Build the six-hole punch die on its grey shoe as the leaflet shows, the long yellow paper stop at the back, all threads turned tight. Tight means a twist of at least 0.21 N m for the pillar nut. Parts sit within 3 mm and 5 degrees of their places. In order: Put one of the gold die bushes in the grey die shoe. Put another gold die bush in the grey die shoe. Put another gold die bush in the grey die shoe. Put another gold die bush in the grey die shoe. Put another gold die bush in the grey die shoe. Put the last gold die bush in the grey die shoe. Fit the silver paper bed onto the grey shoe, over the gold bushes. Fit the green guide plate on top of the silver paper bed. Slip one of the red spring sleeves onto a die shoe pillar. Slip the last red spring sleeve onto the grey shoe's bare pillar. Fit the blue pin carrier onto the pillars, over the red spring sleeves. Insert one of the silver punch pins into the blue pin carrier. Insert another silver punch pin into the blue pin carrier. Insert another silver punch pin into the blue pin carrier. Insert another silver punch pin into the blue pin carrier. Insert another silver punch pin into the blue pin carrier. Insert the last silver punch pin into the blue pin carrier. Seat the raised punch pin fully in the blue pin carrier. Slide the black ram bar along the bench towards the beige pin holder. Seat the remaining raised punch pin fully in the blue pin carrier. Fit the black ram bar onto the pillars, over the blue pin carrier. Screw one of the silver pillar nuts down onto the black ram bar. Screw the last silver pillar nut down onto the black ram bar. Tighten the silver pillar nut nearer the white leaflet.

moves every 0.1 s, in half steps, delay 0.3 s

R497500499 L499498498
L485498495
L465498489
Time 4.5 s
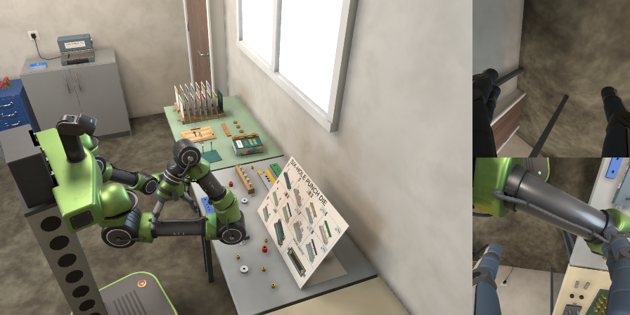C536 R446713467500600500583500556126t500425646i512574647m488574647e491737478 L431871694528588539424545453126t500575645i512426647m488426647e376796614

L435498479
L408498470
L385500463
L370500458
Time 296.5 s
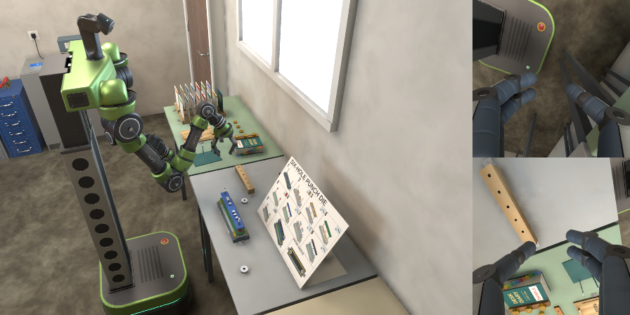C536 R483743601500600500400500499038t500472645i512527646m488527646e421752566 L410789618500600499581500558038t500528646i512473647m488473647e334754668

B499432500
B500431500
B500433500
B499436501
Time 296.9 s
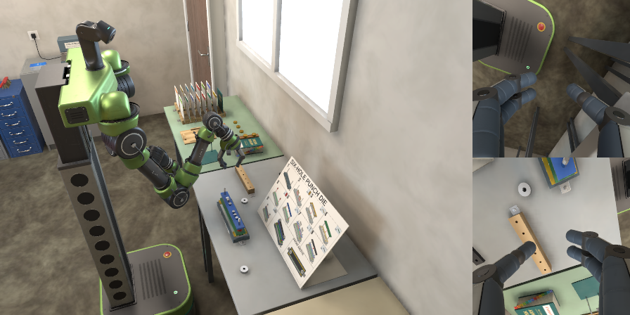C536 R491743575500600500400500499038t500472645i512527646m488527646e430752540 L418789592500600499581500559038t500528646i512473647m488473647e342754642

B499440501
B500445500
B500451500
B500459500
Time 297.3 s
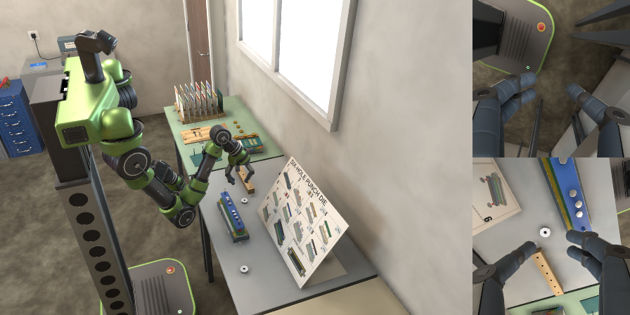C536 R500743547500600500400500499038t500472645i512527646m488527646e439752513 L427789564500600500581500559038t500528646i512473647m488473647e350754614

B499468500
B500477500
B500487500
hold
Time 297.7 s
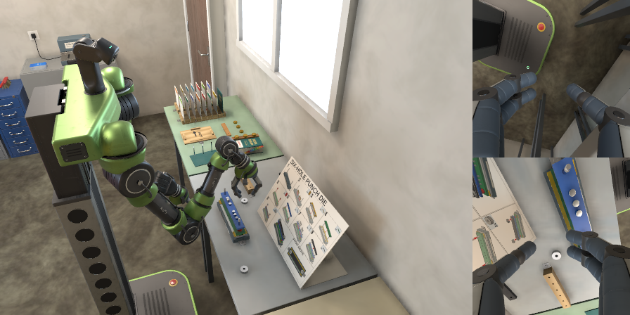C536 R507743528500600500400500499038t500472645i512527646m488527646e446752492 L434789545500600500581500559038t500528646i512473647m488473647e357754593

hold
hold
hold
hold
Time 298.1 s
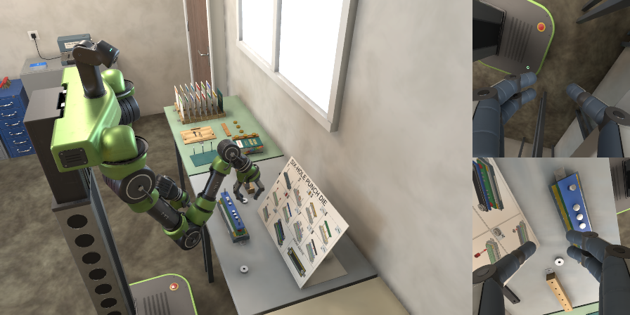C536 R508743524500600500400500499038t500472645i512527646m488527646e448752486 L435789540500600500581500559038t500528646i512473647m488473647e359754587

R489496505
R476496518
R457500534
R443510545
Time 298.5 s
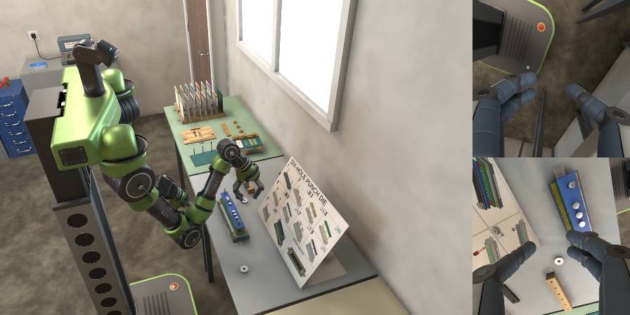C536 R508743524500600500400500499038t500472645i512527646m488527646e448752486 L435789541500600500581500559038t500528646i512473647m488473647e359754587

R429524556
R421534563
R425544561
R434548553
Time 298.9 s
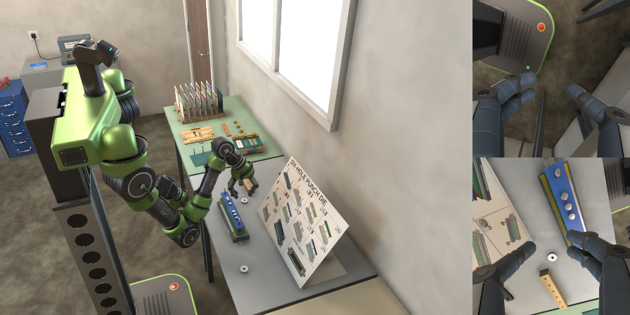C536 R500744531500600500400500499038t500472645i512527646m488527646e444752488 L435789541500600500581500559038t500528646i512473647m488473647e359754587

R452546537
R467540523
R483528511
hold
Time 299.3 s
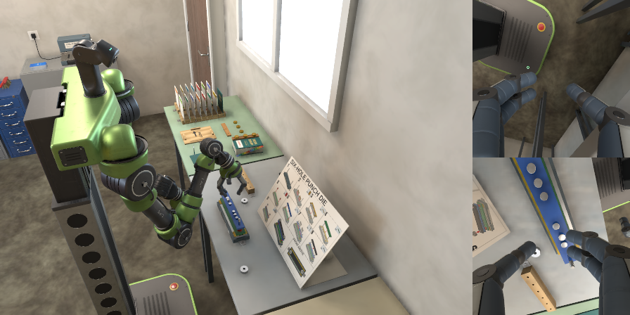C536 R490750540500600500400500499038t500472645i512527646m488527646e438754488 L435789541500600500581500559038t500528646i512473647m488473647e359754587

hold
hold
hold
R497508499503502493500t500504500i500496500m500496500
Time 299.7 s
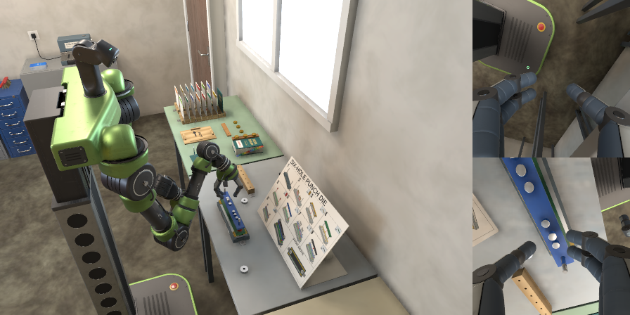C536 R487755542500600500400500499038t500472645i512527646m488527646e435755486 L435789541500600500581500559038t500528646i512473647m488473647e359754587

R493516500506502487500m500495500
R493522500505502485500t500504500i500495500
R493520500503500486500t500500501i500499500m500499500
R496518498502500492500t500503499i500497499m500498499
R497514499t500503500i500498500m500498500
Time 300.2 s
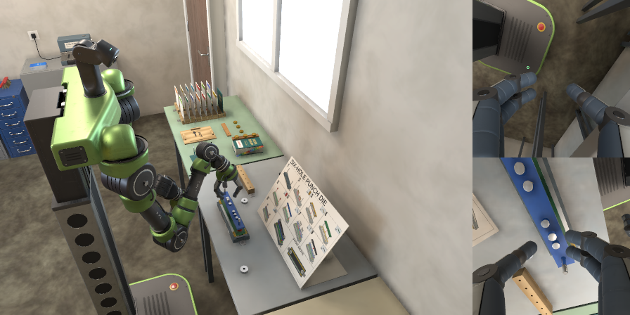C536 R487757542504600501400504500032t500475645i512524646m488524646e432756483 L435789541500600500581500559038t500528646i512473647m488473647e359754587

Rt500503499
Rt500503499i500498500m500498500
Rt500501500i500499500m500499500
Rt500503499i500498499m500498499
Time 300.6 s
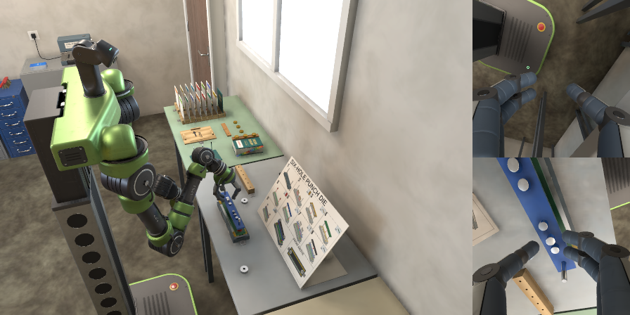C536 R487759542508600503400508500028t500477645i512521646m488522646e430757481 L435789541500600500581500559038t500528646i512473647m488473647e359754587

Rt500500501i500499500m500499500
Rt500499501i500501501m500500501
Rt500502501i500497500m500504501
Rt500502501m500503500
Rt500502501i500496499
Rt500502501i500496499m500502500
Ri500496499m500503500
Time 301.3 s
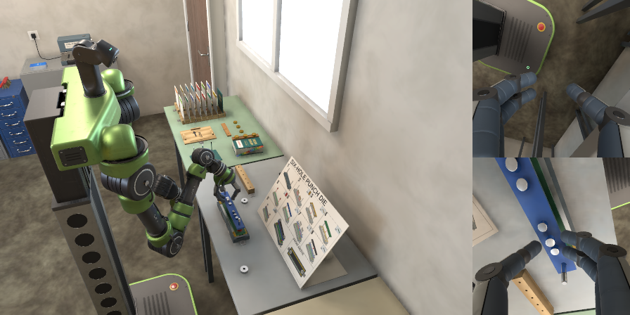C536 R487760542509600503400509500024t500480645i512519646m488522647e430757480 L435789541500600500581500559038t500528646i512473647m488473647e359754587

Rt500502500
Rt500503500i500497499m500503500
Rt500503500i500497499m500503500
Rt500503500i500497499m500503500
Rt500503499m500503500
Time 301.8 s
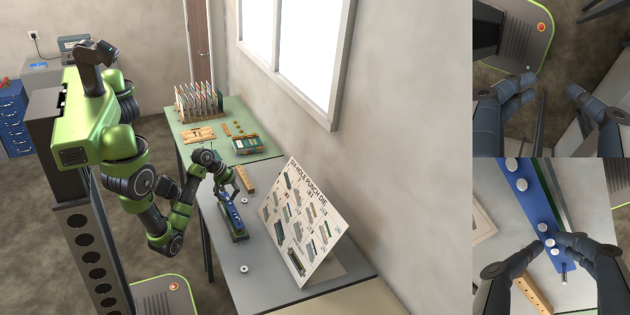C536 R487760542509600503400509500020t500482646i512514645m488525646e430757480 L435789541500600500581500559038t500528646i512473647m488473647e359754587

Rt500504499i500497499m500503500
Rm500503500
Ri500498500m500503500
Rt500503500m500503500
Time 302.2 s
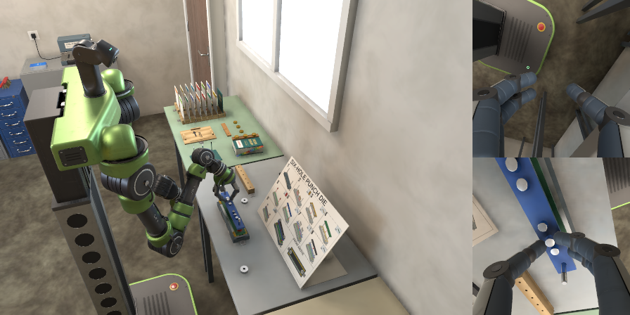C536 R487760542509600503400509500017t500486646i512511644m488529647e430757480 L435789541500600500581500559038t500528646i512473647m488473647e359754587

hold
hold
Rt500503499
R499498498501500502500t500504498
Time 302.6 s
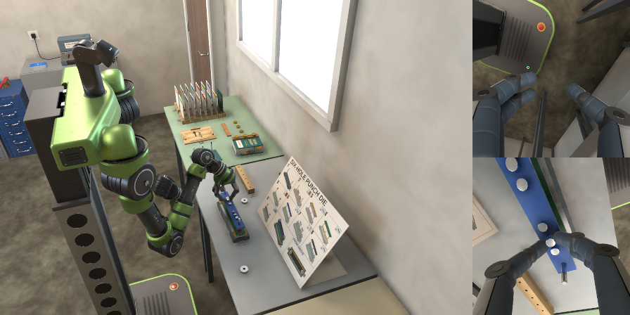C536 R487760542509600503400509500017t500488646i512511645m488532647e430757480 L435789541500600500581500559038t500528646i512473647m488473647e359754587

R501496497499500506500
R502496499499500510500
R503496498498500513500
R502498499498500513500
